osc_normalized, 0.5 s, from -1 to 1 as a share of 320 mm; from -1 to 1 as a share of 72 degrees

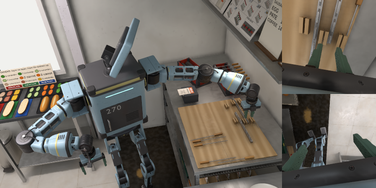R 298 -269 134, 0 0 -100, 0 -100 0, 110. L 343 769 84, -1 1 -100, 29 96 1, 31. Base. Camera 1308 -258 1337, -76 24 -61, 39 91 -12

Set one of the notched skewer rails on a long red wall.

[0.000, 0.000, 0.000, 0.000, 0.000, 0.000, -1.00, -0.166, 0.050, 0.032, 0.000, 0.000, -0.003, 0.43, 0.000, 0.000, 0.000]
